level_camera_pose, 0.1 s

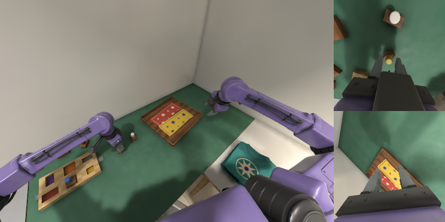R 234 433 435, -8 91 40, 9 41 -91, 49. L -261 565 281, 1 100 0, 79 -1 -61, 36. Base. Camera 617, 0 72 70, 100 0 0
R558608359492591540509541409049 L435641320501600500579499439036 B500500500

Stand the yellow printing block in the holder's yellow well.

L435645320501600500580499439036
